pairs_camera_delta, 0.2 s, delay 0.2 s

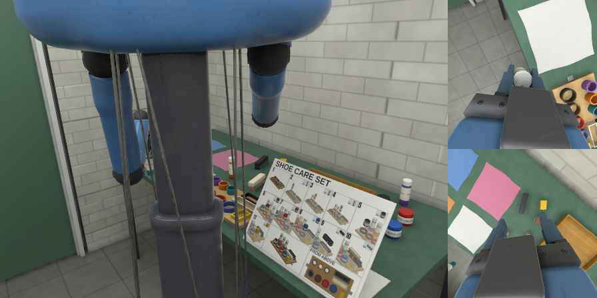R 190 -200 1584, 7 71 70, 99 0 -10, 71. L -337 36 1481, -1 70 72, 100 -5 7, 35. Base. Camera 680, -3 -94 -33

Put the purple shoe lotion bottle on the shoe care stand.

R: position x=+90 y=+22 z=-10 rotation rx=-1.2 ry=+7.2 rz=+3.1 | L: position x=+0 y=+0 z=+0 grip=-35 | base forward=+0 left=+0 turn_left=+0.0
